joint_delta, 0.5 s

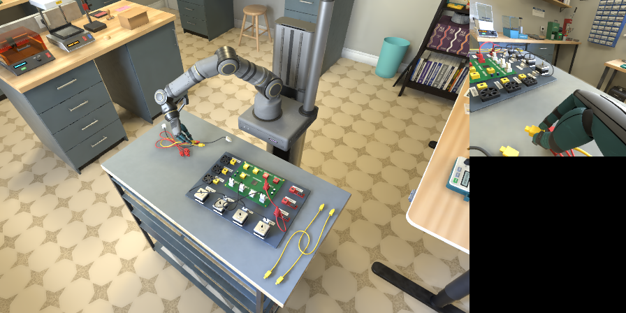R joints 21 42 -24 85 62 86 -82, 458 -136 913, -28 50 -82, 87 49 0, 1, tips 13 29 105, 13 47 106, 5 37 53. Torso joints 509. Base. Camera 1007 602 1758, -51 -45 -73, -62 78 -5

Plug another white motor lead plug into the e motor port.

R464454500549585364613499t501518494i504482493m500500500
